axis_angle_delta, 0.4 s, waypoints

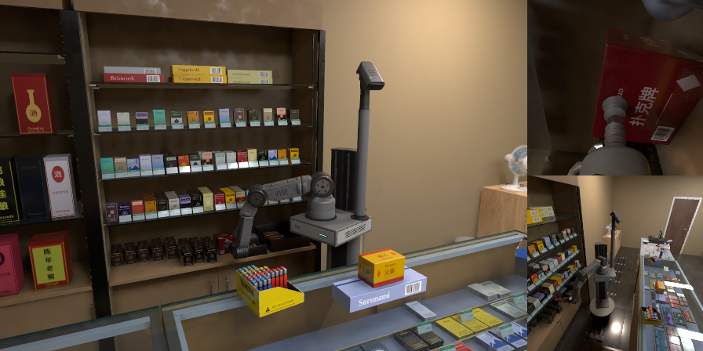R 272 -535 771, -26 -97 -3, -40 13 -91, 0. Base. Camera 1416 1057 1555, -66 -73 -19, -74 67 -1

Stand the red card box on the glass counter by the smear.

position: 2.0 3.4 3.9; rotation: 0.96 -0.26 0.00 26.5
base: 0.0 0.0 0.0
